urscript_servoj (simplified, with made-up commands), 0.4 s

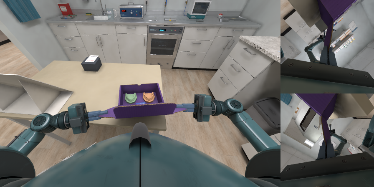R joints -9 47 -1 114 127 -70 48, 341 -171 936, 6 99 -10, -62 -4 -78, 3. L joints -25 46 6 128 123 -54 48, 308 148 938, 24 -97 -10, 60 7 79, 2. Torso joints 371. Base. Head 0 49. Camera 107 0 1296, 66 0 -75, 0 -100 0
right: servoj([-0.1501, 0.8134, -0.0123, 1.9830, 2.2216, -1.2187, 0.8364])
right: rq_move(249)
left: servoj([-0.4418, 0.7992, 0.0967, 2.2282, 2.1397, -0.9483, 0.8410])
left: rq_move(249)
set_torso([0.371])
set_base([0.000, 0.000, 0.0000])
set_head([-0.0003, 0.8485])

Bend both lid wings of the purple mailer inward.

right: servoj([0.0297, 0.8828, -0.1195, 1.9663, 2.1711, -1.2922, 0.9173])
right: rq_move(254)
left: servoj([-0.2853, 0.9397, 0.0175, 2.2291, 2.0960, -0.9857, 0.9683])
left: rq_move(255)
set_base([0.000, 0.000, -0.0003])
set_head([0.0023, 0.8480])
